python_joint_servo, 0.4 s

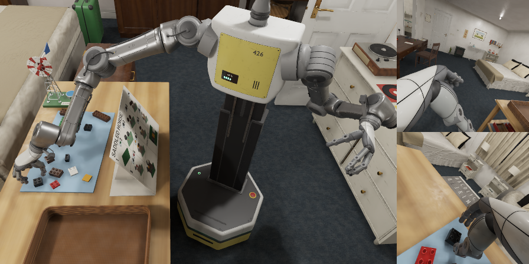R joints 36 64 -67 63 39 -35 77, 656 -657 57, 0 0 -100, 78 -62 0, 48, tips 13 19 134, 26 83 135, 6 83 135, -11 44 72. L joints -37 13 65 137 -87 76 -157, 248 405 359, 50 -63 -59, -81 -59 -6, 104, tips 9 10 133, 25 -112 135, 6 -113 135, -11 -113 131. Torso joints 862. Camera 1012 177 1066, -65 -24 -72, -41 91 7
right.servo_j([0.627, 1.114, -1.174, 1.104, 0.689, -0.611, 1.350])
right.gripper.move(0.048)
right.move_thumb(0.013, 0.019, 0.134)
right.move_index(0.026, 0.083, 0.135)
right.move_middle(0.006, 0.083, 0.135)
right.move_ring(-0.011, 0.044, 0.072)
left.servo_j([-0.647, 0.228, 1.140, 2.396, -1.514, 1.320, -2.739])
left.gripper.move(0.104)
left.move_thumb(0.009, 0.010, 0.133)
left.move_index(0.025, -0.112, 0.135)
left.move_middle(0.006, -0.113, 0.135)
left.move_ring(-0.011, -0.113, 0.131)
torso.move(0.862)

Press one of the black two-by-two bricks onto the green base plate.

right.servo_j([0.605, 1.071, -1.163, 1.057, 0.641, -0.591, 1.381])
right.gripper.move(0.039)
right.move_thumb(0.014, 0.024, 0.134)
right.move_index(0.026, 0.077, 0.135)
right.move_middle(0.006, 0.080, 0.135)
right.move_ring(-0.010, 0.044, 0.071)
